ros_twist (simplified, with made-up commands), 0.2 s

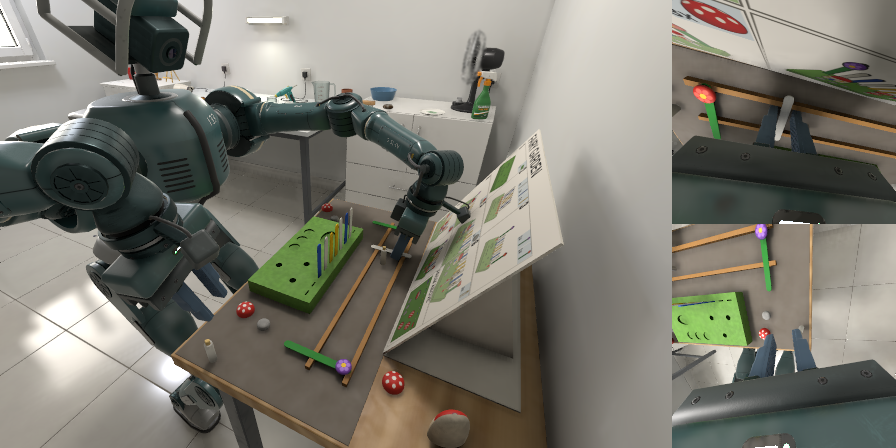R 401 -262 132, 10 26 -96, 16 -96 -24, 24. L 557 102 17, -26 0 -97, 3 -100 0, 19. Base. Camera 671 -448 432, -37 76 -54, 90 44 0

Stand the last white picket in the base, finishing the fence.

right_twist: {linear: {x: 0.000, y: 0.000, z: 0.000}, angular: {x: 0.00, y: 0.00, z: 0.00}}
right_gripper: {position: 0.024}
left_twist: {linear: {x: 0.000, y: 0.000, z: 0.000}, angular: {x: 0.00, y: 0.00, z: 0.00}}
left_gripper: {position: 0.000}
cmd_vel: {linear: {x: 0.000, y: 0.000}, angular: {z: 0.00}}
